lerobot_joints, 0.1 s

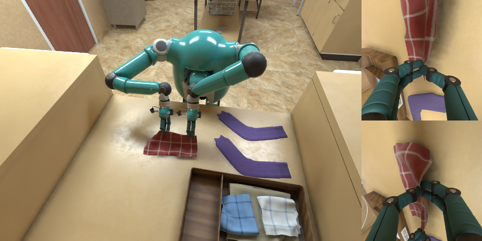R joints 73 60 -63 136 46 -89 -90, 442 -136 53, 53 6 -84, -85 3 -53, 0, tips 0 -4 142, 12 7 144, -12 7 145. L joints 128 33 -111 120 -114 66 -59, 448 15 69, 55 5 -84, -84 4 -54, 0, tips 0 5 142, 12 -5 144, -12 -6 144. Torso joints 459. Base. Camera 1010 120 878, -62 -17 -77, -22 98 -5
{"right_j1.pos": 73.2, "right_j2.pos": 59.8, "right_j3.pos": -62.8, "right_j4.pos": 135.8, "right_j5.pos": 45.8, "right_j6.pos": -88.9, "right_j7.pos": -89.6, "right_grip.pos": 0, "right_thumb_x.pos": 0.0, "right_thumb_y.pos": -4.3, "right_thumb_z.pos": 141.8, "right_index_x.pos": 11.5, "right_index_y.pos": 6.8, "right_index_z.pos": 144.4, "right_middle_x.pos": -11.5, "right_middle_y.pos": 6.6, "right_middle_z.pos": 144.6, "left_j1.pos": 128.1, "left_j2.pos": 33.1, "left_j3.pos": -111.3, "left_j4.pos": 120.4, "left_j5.pos": -114.4, "left_j6.pos": 66.3, "left_j7.pos": -59.1, "left_grip.pos": 0, "left_thumb_x.pos": 0.0, "left_thumb_y.pos": 4.5, "left_thumb_z.pos": 142.3, "left_index_x.pos": 11.5, "left_index_y.pos": -5.4, "left_index_z.pos": 144.4, "left_middle_x.pos": -11.5, "left_middle_y.pos": -6.0, "left_middle_z.pos": 144.3, "t1.pos": 458.9, "forward.pos": 0.0, "left.pos": 0.0, "turn_left.pos": 0.0}

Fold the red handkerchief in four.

{"right_j1.pos": 73.4, "right_j2.pos": 56.9, "right_j3.pos": -65.1, "right_j4.pos": 137.4, "right_j5.pos": 43.4, "right_j6.pos": -93.0, "right_j7.pos": -87.1, "right_grip.pos": 0, "right_thumb_x.pos": 0.0, "right_thumb_y.pos": 9.6, "right_thumb_z.pos": 133.8, "right_index_x.pos": 11.5, "right_index_y.pos": -6.1, "right_index_z.pos": 138.3, "right_middle_x.pos": -11.5, "right_middle_y.pos": -6.2, "right_middle_z.pos": 138.4, "left_j1.pos": 126.2, "left_j2.pos": 33.9, "left_j3.pos": -112.2, "left_j4.pos": 124.6, "left_j5.pos": -119.4, "left_j6.pos": 67.0, "left_j7.pos": -53.7, "left_grip.pos": 0, "left_thumb_x.pos": 0.0, "left_thumb_y.pos": -10.4, "left_thumb_z.pos": 133.9, "left_index_x.pos": 11.5, "left_index_y.pos": 7.1, "left_index_z.pos": 138.2, "left_middle_x.pos": -11.5, "left_middle_y.pos": 6.8, "left_middle_z.pos": 138.2, "t1.pos": 459.0, "forward.pos": -0.1, "left.pos": 0.0, "turn_left.pos": 0.0}
